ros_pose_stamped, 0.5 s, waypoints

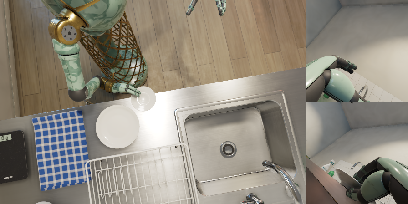R 333 -185 9, 87 22 -45, 44 11 89, 8, tips 13 28 104, 18 51 105, 3 49 105. L 411 106 384, 40 -91 6, -83 -39 -39, 81, tips 13 10 103, 18 -89 104, 3 -89 105. Camera 483 -280 1006, -7 10 -99, 82 57 0
right_pose: {position: {x: 0.3333, y: -0.1848, z: 0.0088}, orientation: {x: 0.524, y: 0.672, z: 0.412, w: 0.322}}
right_gripper: {position: 0.0085}
right_thumb: {thumb_x: 0.0132, thumb_y: 0.0285, thumb_z: 0.1043}
right_index: {index_x: 0.0177, index_y: 0.0506, index_z: 0.1051}
right_middle: {middle_x: 0.0033, middle_y: 0.0486, middle_z: 0.1052}
left_pose: {position: {x: 0.4109, y: 0.1061, z: 0.3842}, orientation: {x: 0.488, y: -0.482, z: 0.677, w: 0.266}}
left_gripper: {position: 0.0806}
left_thumb: {thumb_x: 0.0127, thumb_y: 0.0103, thumb_z: 0.1033}
left_index: {index_x: 0.0178, index_y: -0.0890, index_z: 0.1043}
left_middle: {middle_x: 0.0034, middle_y: -0.0895, middle_z: 0.1053}

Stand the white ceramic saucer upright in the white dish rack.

right_pose: {position: {x: 0.3333, y: -0.1849, z: 0.0088}, orientation: {x: 0.524, y: 0.672, z: 0.412, w: 0.322}}
right_gripper: {position: 0.0000}
right_thumb: {thumb_x: 0.0142, thumb_y: 0.0432, thumb_z: 0.0991}
right_index: {index_x: 0.0167, index_y: 0.0414, index_z: 0.1021}
right_middle: {middle_x: 0.0033, middle_y: 0.0443, middle_z: 0.1035}
left_pose: {position: {x: 0.4111, y: 0.1062, z: 0.3841}, orientation: {x: 0.488, y: -0.482, z: 0.677, w: 0.266}}
